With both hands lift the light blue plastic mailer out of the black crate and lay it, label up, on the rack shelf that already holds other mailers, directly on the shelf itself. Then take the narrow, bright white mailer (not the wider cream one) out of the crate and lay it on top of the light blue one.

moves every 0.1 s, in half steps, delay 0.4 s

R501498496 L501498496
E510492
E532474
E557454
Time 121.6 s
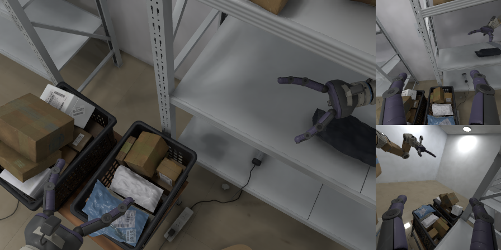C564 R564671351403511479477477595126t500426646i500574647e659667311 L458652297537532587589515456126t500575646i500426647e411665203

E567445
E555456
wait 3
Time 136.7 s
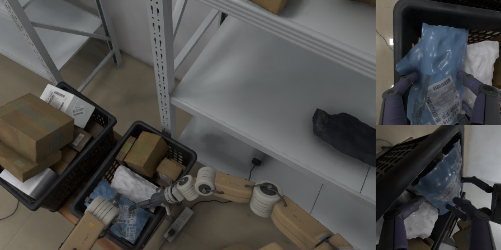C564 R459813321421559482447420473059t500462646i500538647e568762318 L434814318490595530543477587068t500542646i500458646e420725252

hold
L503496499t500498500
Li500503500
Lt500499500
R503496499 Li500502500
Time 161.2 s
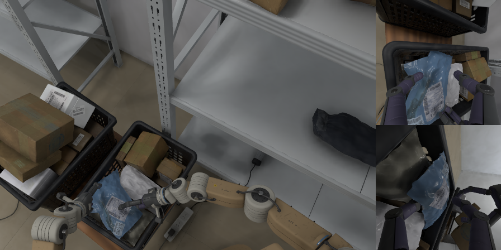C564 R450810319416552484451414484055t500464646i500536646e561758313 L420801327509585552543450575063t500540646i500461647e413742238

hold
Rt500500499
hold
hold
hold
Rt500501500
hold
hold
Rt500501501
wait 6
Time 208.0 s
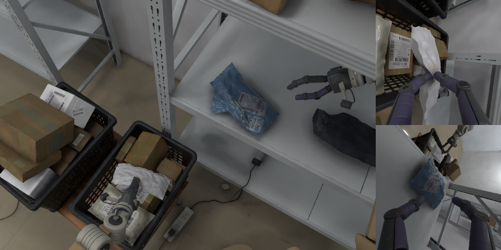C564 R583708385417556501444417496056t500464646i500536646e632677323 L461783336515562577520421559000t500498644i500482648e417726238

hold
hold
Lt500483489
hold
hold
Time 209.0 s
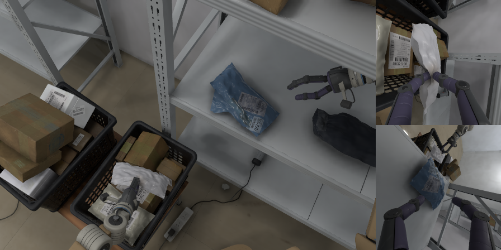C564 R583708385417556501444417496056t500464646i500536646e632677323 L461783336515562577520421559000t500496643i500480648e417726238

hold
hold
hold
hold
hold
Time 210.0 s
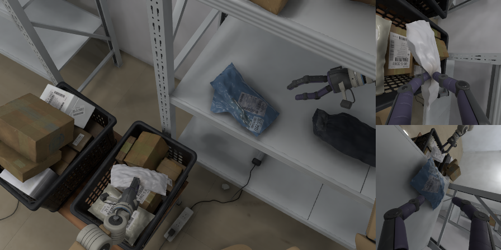C564 R583708385417556501444417496056t500464646i500536646e632677323 L461783336515562577520421559000t500496643i500480648e417726238

hold
hold
hold
hold
hold
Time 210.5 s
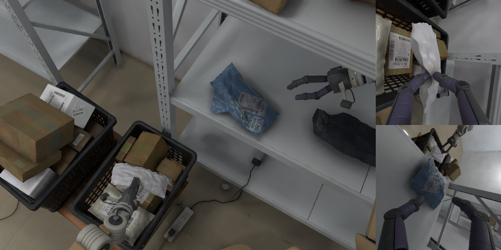C564 R583708385417556501444417496056t500464646i500536646e632677323 L461783336515562577520421559000t500497643i500480648e417726238

hold
hold
hold
hold
hold
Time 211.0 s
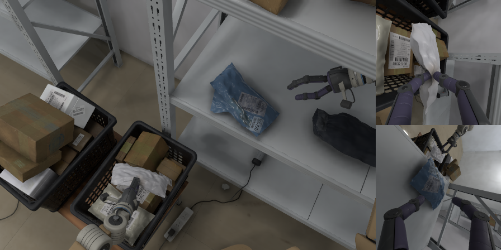C564 R583708385417556501444417496056t500464646i500536646e632677323 L461783336515562577520421559000t500497644i500480648e417726238

hold
hold
hold
L513474502502502501500
L526448506502504501500
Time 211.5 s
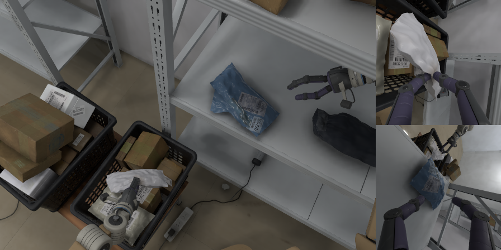C564 R583708385417556501444417496056t500464646i500536646e632677323 L461783336515562577520421559000t500497644i500483647e417726238

L539422512501506498500
L544408515501506498500e512448539
L550402515501508498500
L550402515502508501500
L552404516503508499500
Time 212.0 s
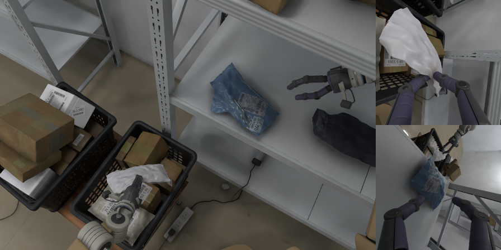C564 R583708385417556501444417496056t500464646i500536646e632677323 L465774338517561577521421558000t500497644i500483647e417722241

L552404516501508498500
L553404519501508498500
L557402521504508497500
L557408521505508498500
L557410521505508498500
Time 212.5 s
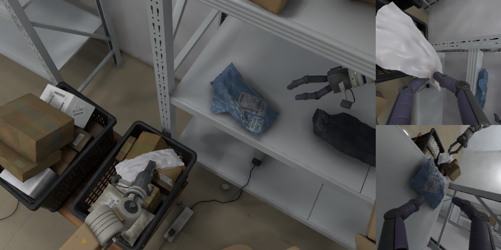C564 R583708385417556501444417496056t500464646i500536646e632677323 L479750343523560577524420555000t500497644i500483647e422708251

L561410521506510496500
L565412522507510495500e546454529
L567416526508510493500e549458528
L570426529510512494500
L578440535513514491500
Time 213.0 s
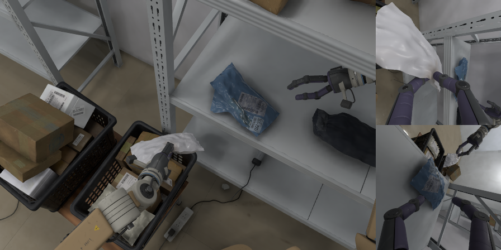C564 R583708385417556501444417496056t500464646i500536646e632677323 L494726349530556577526418550000t500497644i500483647e432695260

L585456541517514488500
L588472547519514485500
L587484551521514484500
L581492552519512485500
L572496554515510487500
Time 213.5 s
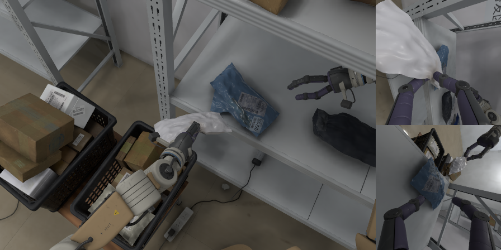C564 R583708385417556501444417496056t500464646i500536646e632677323 L514710358543547577525412540000t500497644i500483647e445689267

L560502555511506492500
L545508555508502497500
L534520550505500498500
L523532540
L514536527
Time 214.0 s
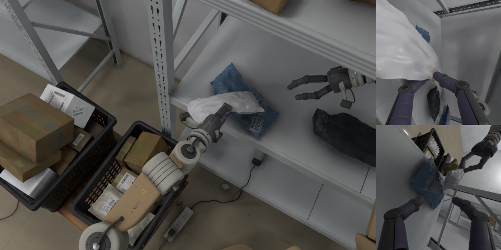C564 R583708385417556501444417496056t500464646i500536646e632677323 L535708373555532577518405526000t500497644i500483647e461695276

L507536517
L505534509
L503530504
R498498495 L501528503
L502522501
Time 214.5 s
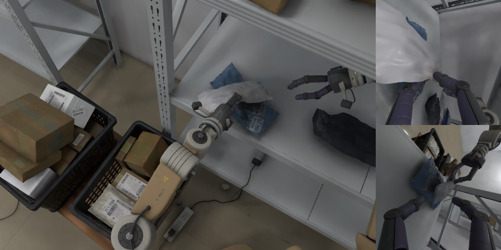C564 R583708385417556501444417496056t500464646i500536646e632677323 L541715383555530578518405524000t500497644i500483647e474700280

L501520498
L499516497500500500500
Lt500488494i500540478
Lt500491496i500541477
Li500544476
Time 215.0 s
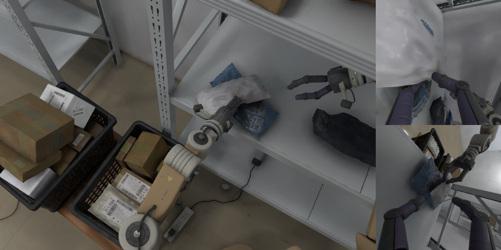C564 R583708385417556501444417496056t500464646i500536646e631677323 L542723385555530578517405524000t500492640i500479649e476704280

hold
Lt500492497
hold
L498498495
L497498492
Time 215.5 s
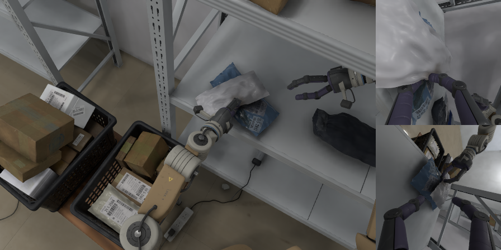C564 R583708385417556501444417496056t500464646i500536646e631677323 L542724385555530578517405524000t500489637i500477650e476705280

hold
hold
Li500545475
hold
hold
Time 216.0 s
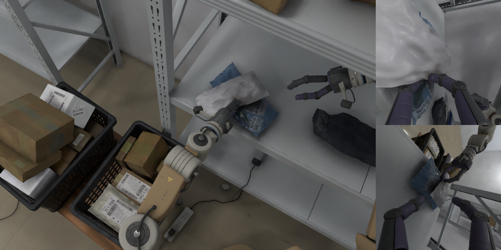C564 R583708385417556501444417496056t500464646i500536646e631677323 L542724385555530578517405524000t500488637i500476650e476705280

hold
hold
hold
hold
hold
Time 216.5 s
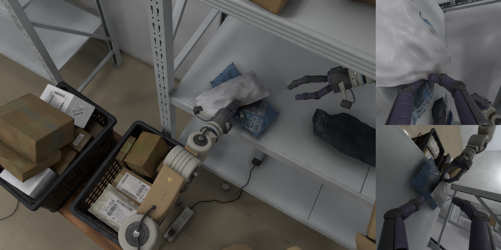C564 R583708385417556501444417496056t500464646i500536646e631677323 L542724385555530578517405524000t500488637i500476650e476705280

hold
hold
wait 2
L496496494
L488492488498500504500
L481486480497498510500
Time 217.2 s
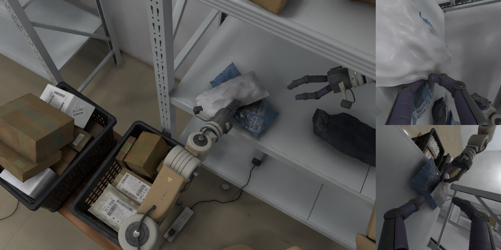C564 R583708385417556501444417496056t500464646i500536646e631677323 L542724385555530578517405524000t500488637i500476650e476705280

L472476471497496516500
L466470464495496520500
L463464462492498521500
L465462466490498520500
L471462468487498518500
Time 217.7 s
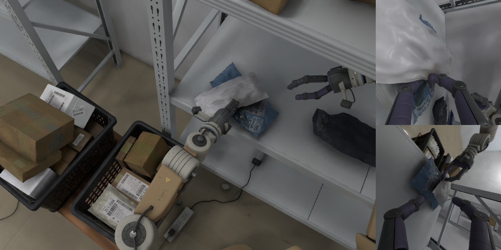C564 R583708385417556501444417496056t500464646i500536646e631677323 L540723383553533578521406526000t500487637i500476650e471702280

L475462473486498515500
L481466475484502510500
L482472478482502505500
L485478481483502503500
L489480481484502501500t500490494
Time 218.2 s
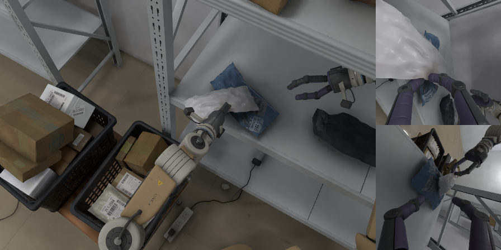C564 R583708385417556501444417496056t500464646i500536646e632677323 L531714374544549575537414535000t500489638i500476650e468688276

L492486485487502498500
L494488486490502497500
L495492491495500497500t500494498
Lt500495500
hold
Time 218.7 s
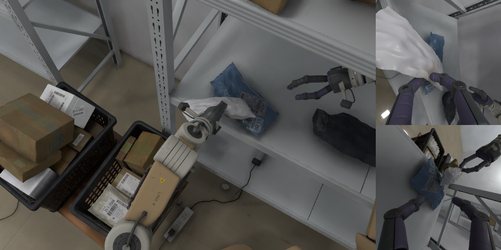C564 R583708385417556501444417496056t500464646i500536646e631677323 L528709370544560567539420545000t500488638i500478650e475681274

hold
Lt500492496
Li500544475
hold
hold
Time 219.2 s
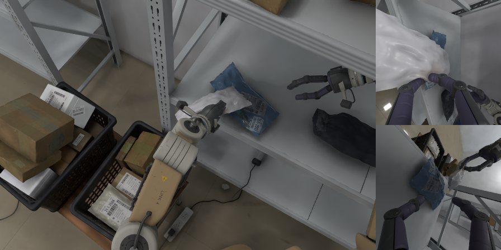C564 R583708385417556501444417496056t500464646i500536646e631677323 L527708370545561565538421548000t500488638i500477650e477680274

hold
hold
hold
Lt500488493
Lt500487491
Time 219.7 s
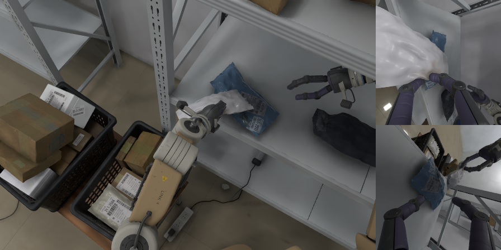C564 R583708385417556501444417496056t500464646i500536646e631677323 L527708370545561565538421548000t500490639i500478650e477680274

Lt500484489i500540477
Lt500482488
hold
Lt500481487
hold
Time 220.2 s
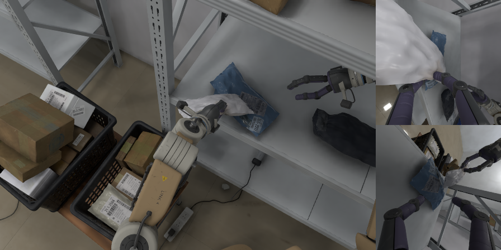C564 R583708385417556501444417496056t500464646i500536646e631677323 L527708370545561565538421548000t500497644i500481649e477680274

Li500535479
hold
hold
Li500540477
Lt500486491
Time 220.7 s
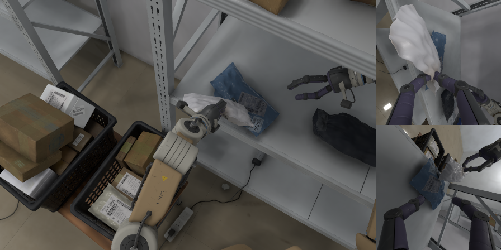C564 R583708385417556501444417496056t500464646i500536646e631677323 L527708370545561565538421548000t500495643i500485648e477680274

hold
hold
hold
hold
hold
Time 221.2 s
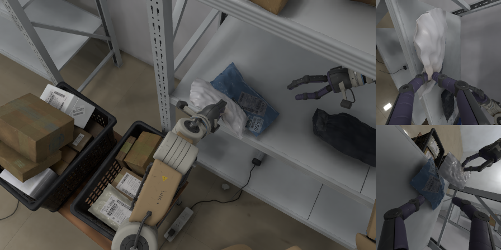C564 R583708385417556501444417496056t500464646i500536646e631677323 L527708370545561565538421548000t500493642i500480649e477680274

Li500541476
hold
hold
hold
hold
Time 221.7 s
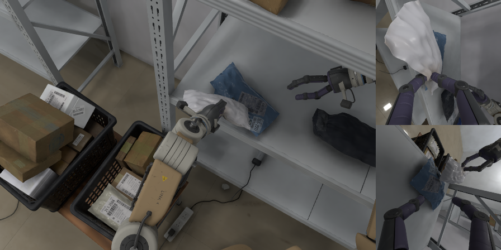C564 R583708385417556501444417496056t500464646i500536646e631677323 L527708370545561565538421548000t500493642i500480649e477680274

hold
Li500540477
hold
hold
hold
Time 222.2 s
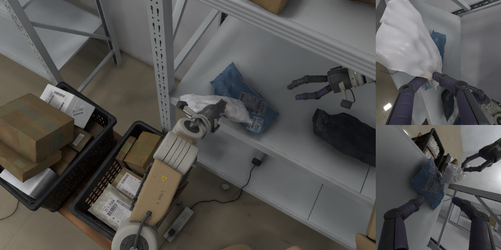C564 R583708385417556501444417496056t500464646i500536646e631677323 L527708370545561565538421548000t500495643i500481649e477680274

hold
hold
hold
Lt500487492i500541476
hold
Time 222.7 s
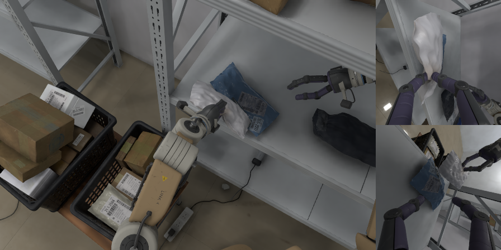C564 R583708385417556501444417496056t500464646i500536646e631677323 L527708370545561565538421548000t500494642i500480649e477680274

hold
hold
hold
hold
hold
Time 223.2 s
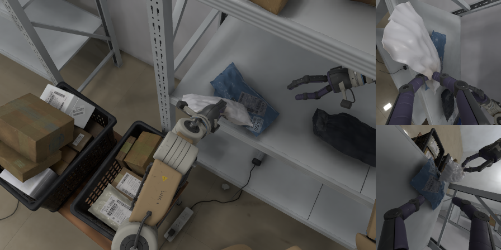C564 R583708385417556501444417496056t500464646i500536646e631677323 L527708370545561565538421548000t500494642i500481649e477680274

hold
hold
hold
hold
hold
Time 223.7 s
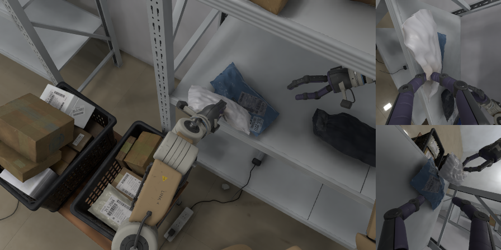C564 R583708385417556501444417496056t500464646i500536646e631677323 L527708370545561565538421548000t500493641i500480649e477680274

hold
hold
hold
hold
hold
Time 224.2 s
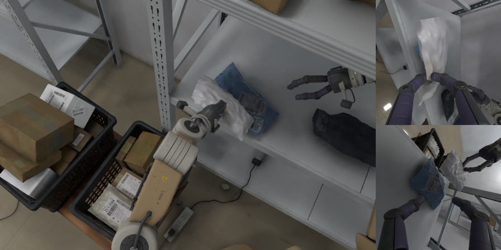C564 R583708385417556501444417496056t500464646i500536646e631677323 L527708370545561565538421548000t500493642i500480649e477680274

hold
hold
hold
hold
Lt500489494
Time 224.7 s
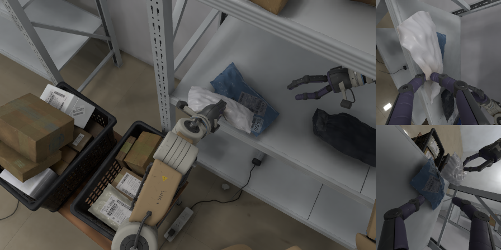C564 R583708385417556501444417496056t500464646i500536646e631677323 L527708370545561565538421548000t500493641i500480649e477680274

L500498496
L506500501504502497500
L514504507508504493500t500491496
L521508512510506489500t500492497
L523506518511506487500
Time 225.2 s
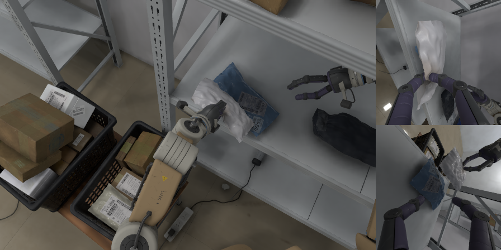C564 R583708385417556501444417496056t500464646i500536646e631677323 L527708370545561565538421548000t500489639i500478650e477680274

L527508517511506487500
L525508517512506488500t500490494
L526508515512504488500
L526510515512504488500
L526512515512504488500
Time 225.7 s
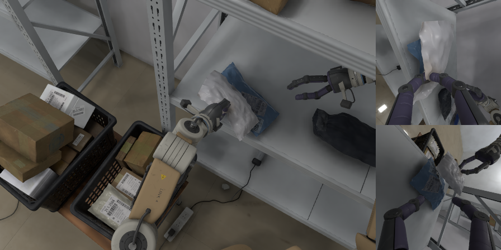C564 R583708385417556501444417496056t500464646i500536646e631677323 L532710374552554566534416541000t500491640i500478650e477686276

L524516514512504488500
L521520512512504488500
L517524510511502490500
L513524506510500494500t500493498i500544475
L511524501507500495500t500494498
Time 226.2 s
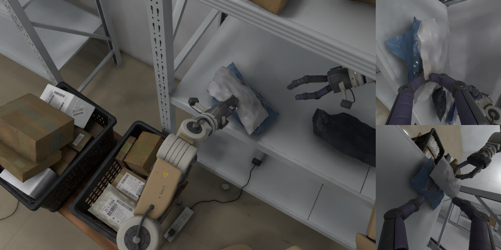C564 R583708385417556501444417496056t500464646i500536646e631677323 L540713379560541569527409531000t500489638i500478650e478694279

L507520499504502495500
L504518500504502497500
L503514499504500497500t500490495
L502512496
L500508496503500499500
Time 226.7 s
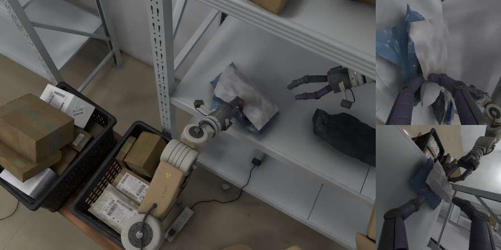C564 R583708385417556501444417496056t500464646i500536646e632677323 L544720383563532571521405524000t500490639i500478650e478702280

L500506496
hold
Lt500491496
hold
hold
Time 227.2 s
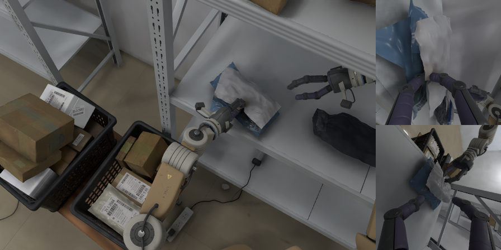C564 R583708385417556501444417496056t500464646i500536646e631677323 L545723384564529571520404522000t500490638i500478650e479705281

hold
hold
Lt500493498
hold
hold
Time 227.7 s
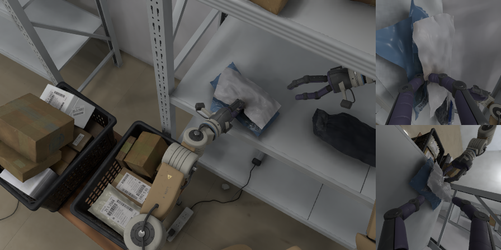C564 R583708385417556501444417496056t500464646i500536646e631677323 L545724384564529571520404522000t500488637i500478650e479705281

hold
hold
hold
hold
hold
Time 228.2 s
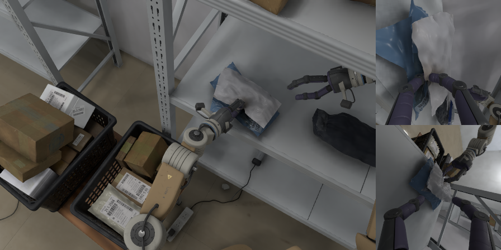C564 R583708385417556501444417496056t500464646i500536646e631677323 L545724384564529571520404522000t500490638i500479650e479705281

hold
hold
hold
Lt500495500
hold
